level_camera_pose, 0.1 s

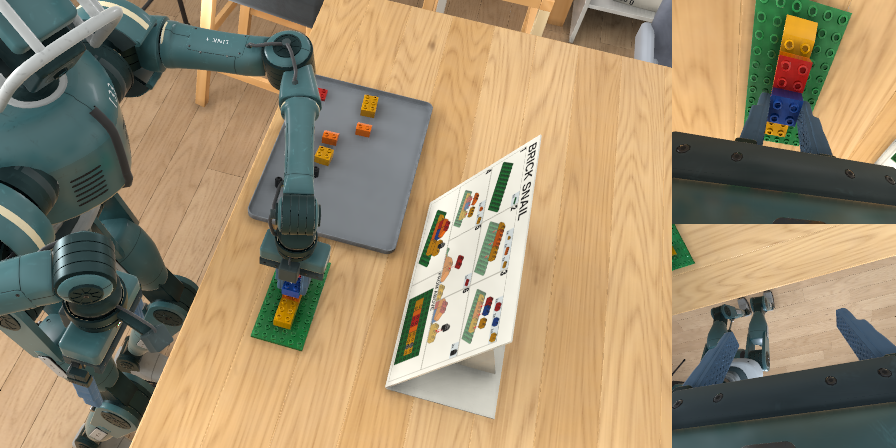R -206 915 438, 0 100 0, -28 0 -96, 110. L 21 1185 719, 0 100 0, 96 0 -26, 30. Base. Camera 1241, 7 81 58, 100 -8 0
R449729360500600500472500404110 L505796430500600500596500474030 B500500500

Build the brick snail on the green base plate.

L505798430500600500596500474000
